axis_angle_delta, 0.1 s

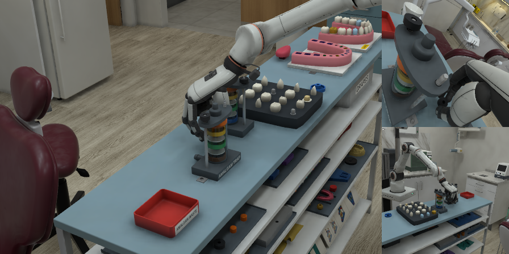R 730 -89 50, -1 0 -100, 98 17 -1, 18, tips 21 46 176, 34 84 178, 9 86 177, -15 60 80, -31 60 72. Base. Camera 558 1311 802, 14 -88 -46, -99 -13 -5

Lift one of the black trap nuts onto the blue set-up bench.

position: 0.0 0.1 -2.7; rotation: -0.38 -0.93 -0.04 0.4; gripper: 0.3; thumb: 0.2 1.0 -0.3; index: -0.1 -0.5 -0.1; middle: 0.0 -0.5 -0.2; ring: 0.0 0.0 0.0; little: 0.1 0.0 0.0
base: 0.0 0.0 0.0
